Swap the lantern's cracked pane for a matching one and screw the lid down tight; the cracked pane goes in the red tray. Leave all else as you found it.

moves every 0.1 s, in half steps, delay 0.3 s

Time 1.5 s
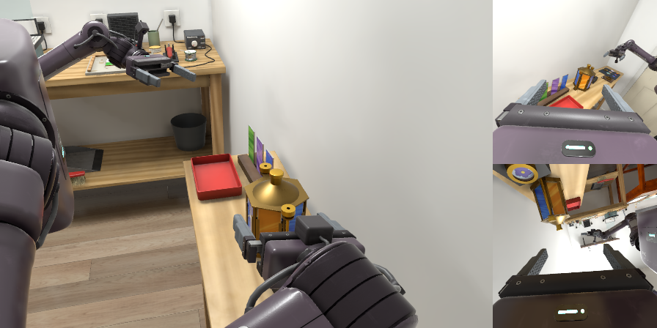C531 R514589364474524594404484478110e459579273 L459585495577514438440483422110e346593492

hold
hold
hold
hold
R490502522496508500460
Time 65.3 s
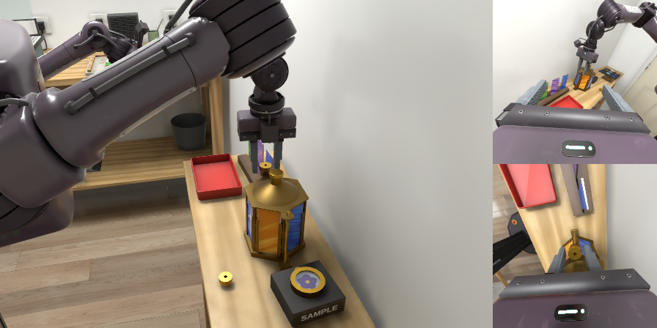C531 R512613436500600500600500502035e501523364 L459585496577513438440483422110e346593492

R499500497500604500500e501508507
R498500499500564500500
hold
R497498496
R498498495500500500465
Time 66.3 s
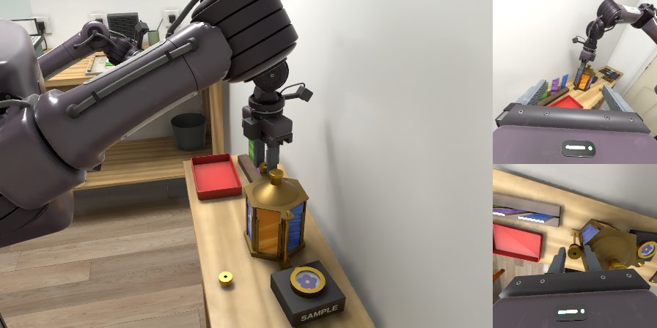C531 R512613436500600500554500416035e502525364 L459585496577513438440483422110e346593492

R499498497500492500500
R499498497500454500500
R499498497500412500500e488480507
R499498497500394500500
R499498497500390500500e482474509
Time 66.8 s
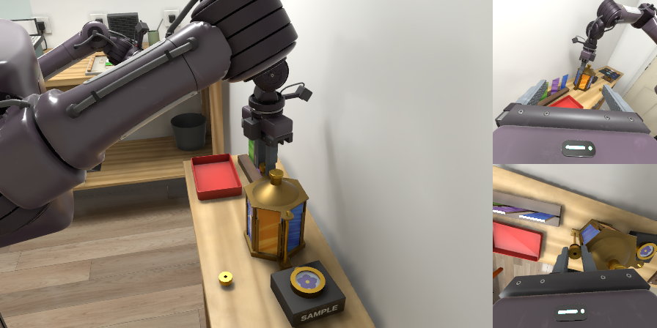C531 R512613436500600500559500420024e501524364 L459585496577513438440483422110e346593492

R499498497500390500500
R499498497500388500500e480474510
R499498497500388500500
R499498497500390500500e476474513
R499498497500390500500e484484510
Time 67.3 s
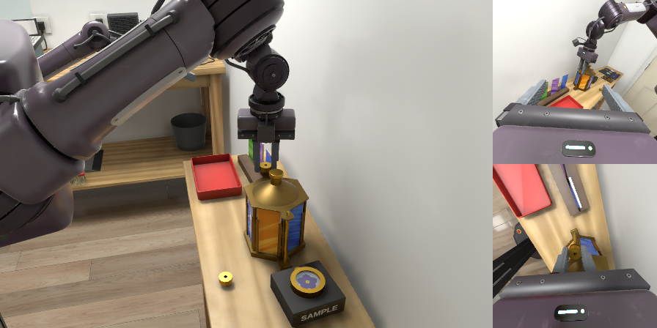C531 R512613436500600500600500507024e498518365 L459585496577513438440483422110e346593492

R499498497500390500500e495498506
R499498497500390500500e497500505
R499498497500390500500e497500507
R499498497500388500500e499500506
R499498497500388500500e497500507
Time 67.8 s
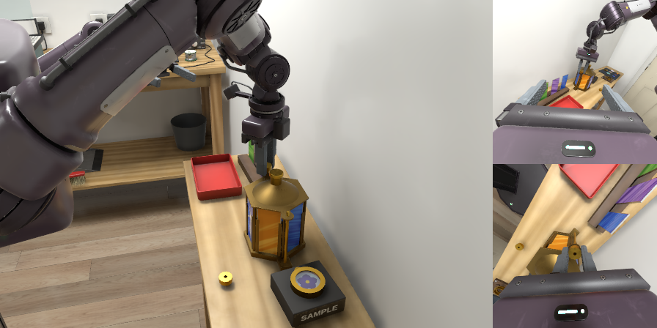C531 R512613436500600500544500590023e493513366 L459585496577513438440483422110e346593492

R499498497500390500500e497500507
R499498497500390500500e499504506
R499498497500390500500e502504505
R499498497500390500500e499502506
R499498497500390500500e497502507
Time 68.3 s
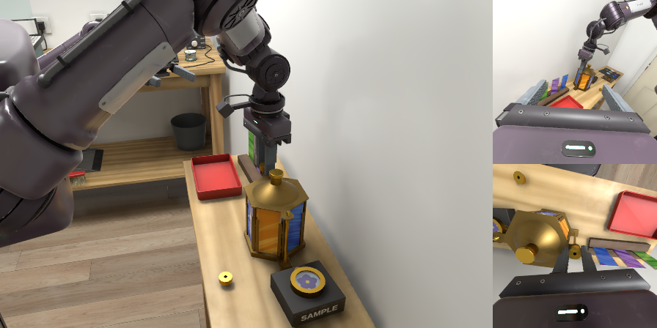C531 R512613436500600500444500583023e493512367 L459585496577513438440483422110e346593492

R499498497500388500500e499504506
R499498497500388500500e500504504
R499498497500390500500e499500506
R499498497500390500500e497500505
R499498497500390500500e500502504
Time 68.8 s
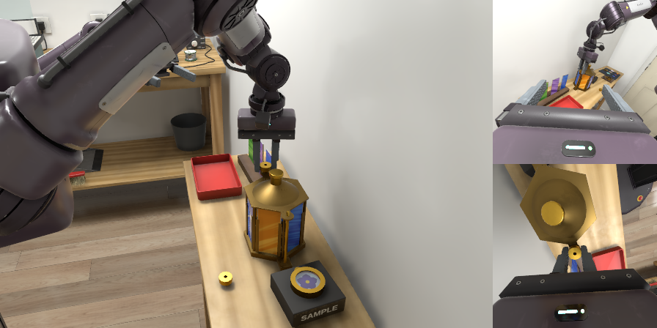C531 R512613436500600500400500493023e493512367 L459585496577513438440483422110e346593492

R499498497500390500500e500504504
R499498497500398500512e497500505
R499498497500436500500
R499498497500476500500
hold
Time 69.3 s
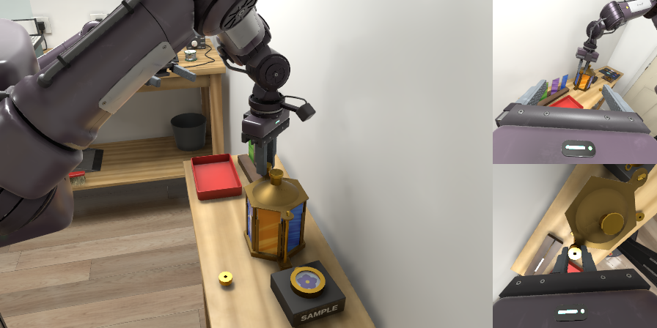C531 R512613436500600500455500411023e493512367 L459585496577513438440483422110e346593492

hold
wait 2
R497500496500546500500
R497500496500592500500
R500500496500610500500
R500498496501610498500
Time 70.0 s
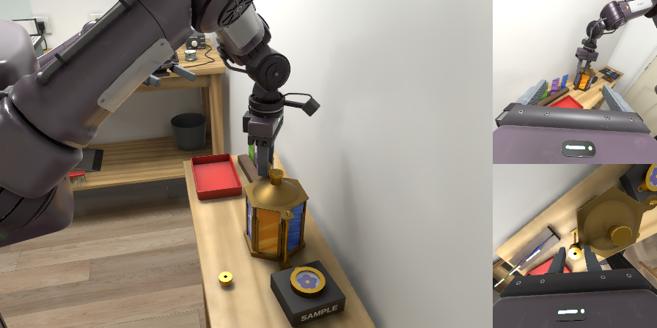C531 R512613436500600500473500404035e492511367 L459585496577513438440483422110e346593492

R499498497501610498500
R498498499500610500500
R499500497500610500500
R499500497500610500500
R497500496500610500500e506514501
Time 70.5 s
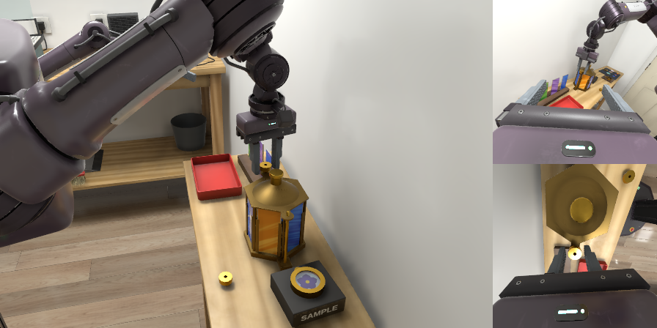C531 R512613436500600500405500468035e498518365 L459585496577513438440483422110e346593492

R497498496500610500500e501504503
R499498497501610498500e498498504
R499498497501612498500e500502504
R499498497500612500500e498502504
R499500497500610500500e497500505
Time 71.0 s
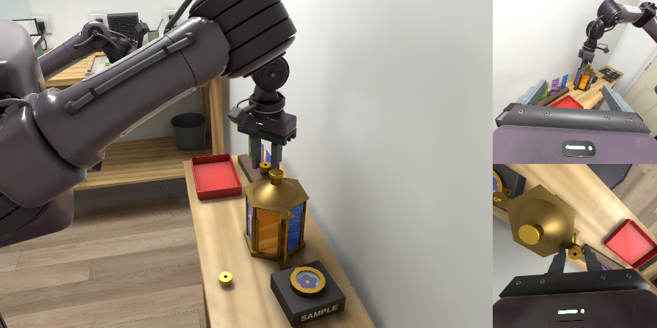C531 R512613436500600500425500566035e501523364 L459585496577513438440483422110e346593492

R499500497500610500500e500504504
R497498496500610500500e498500504
R500498496500610500500e498500504
R499498497501610498500e498500504
R499500497500612500500e498500504
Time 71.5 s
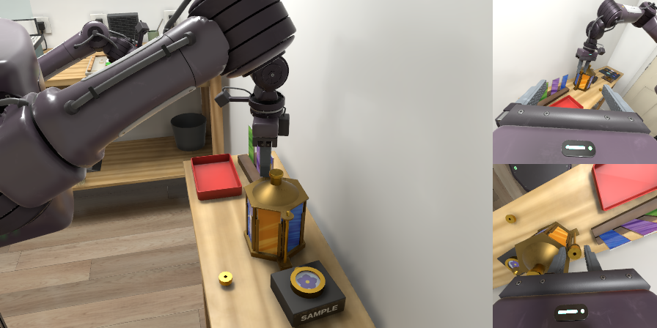C531 R512613436500600500519500598035e501523364 L459585496577513438440483422110e346593492

R499498497500612500500e500502504
R499498497500610500500e498500504
R499500497500610500500e501506503
R497500496500610500500e500504504
R499498497500612500500e501504503
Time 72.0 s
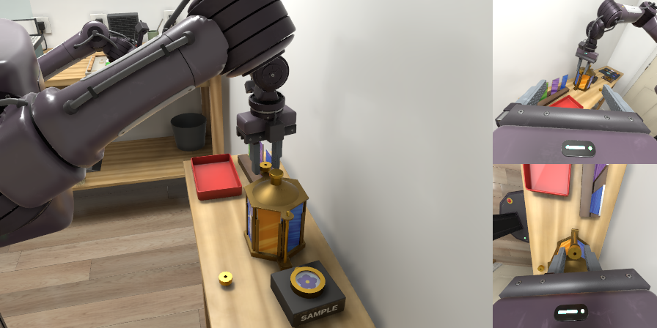C531 R512613436500600500595500532035e501523364 L459585496577513438440483422110e346593492

R499498497501610498500e498500504
R499498497501604498500
R499498497500564500500
R500500496502522501500
hold
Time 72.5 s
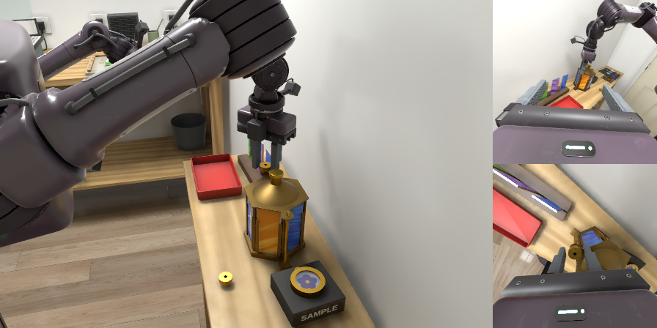C531 R512613436500600500575500434035e501523364 L459585496577513438440483422110e346593492

R497500496500500500465
hold
hold
R499498497
hold
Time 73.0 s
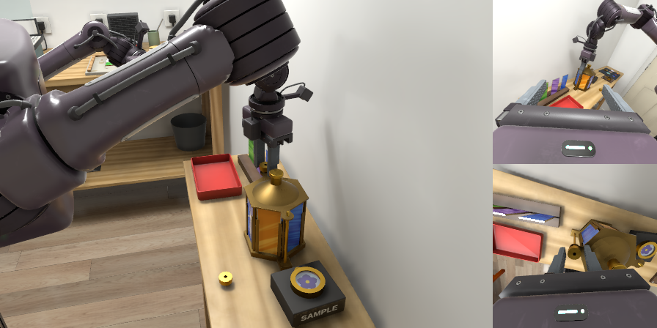C531 R512613436500600500554500416035e502525363 L459585496577513438440483422110e346593492

hold
R499498497500492500500
R499498497500454500500e490486506
R499498497500412500500
R499498497500392500500
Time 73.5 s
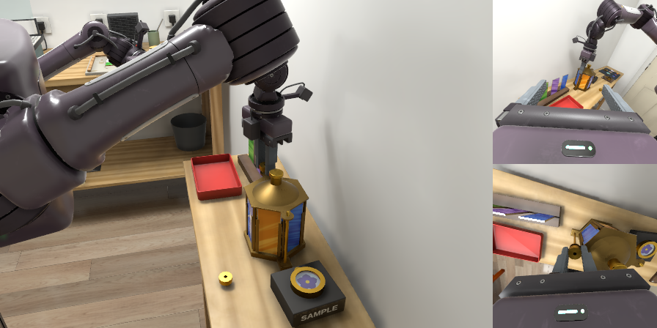C531 R512613436500600500554500416024e502525364 L459585496577513438440483422110e346593492

R499498497500390500500e482474509
R499498497500390500500
R499498497500390500500
R499498497500390500500e478472514
R499498497500390500500
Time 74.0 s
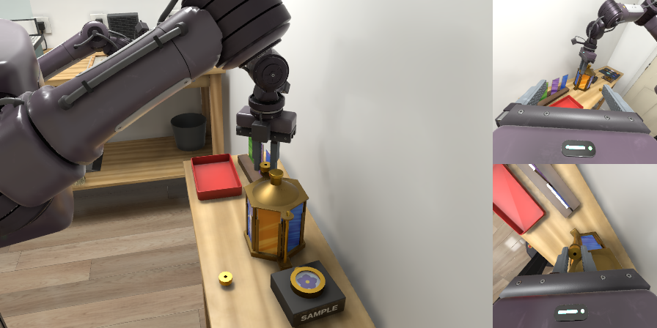C531 R512613436500600500597500476024e499520364 L459585496577513438440483422110e346593492

R499498497500388500500
R499498497500390500500e489494508
R499498497500390500500e497502505
R499498497500390500500e502504505
R499498497500388500500e502504505
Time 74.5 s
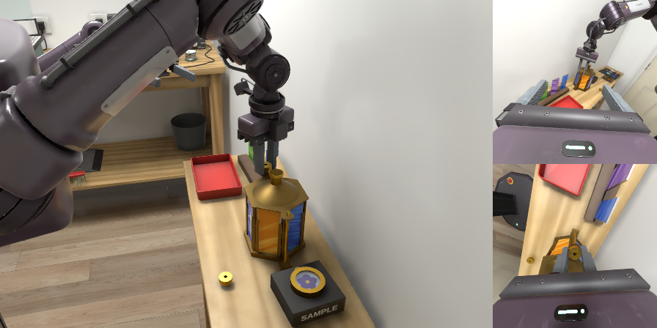C531 R512613436500600500569500572024e493512366 L459585496577513438440483422110e346593492

R499498497500390500500e499502506
R499498497500390500500e497500507
R499498497500388500500e499504506
R499498497500390500500e500504504
R499498497500390500500e498502504
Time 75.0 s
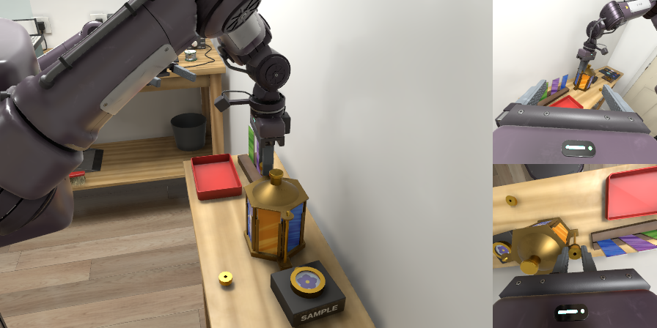C531 R512613436499600500473500596024e493512366 L459585496577513438440483422110e346593492

R499498497501390498500e497500505
R499498497500388500500e497500505
R499498497500388500500e497498507
R499498497500390500500e497500505
R499498497500390500500e500502504
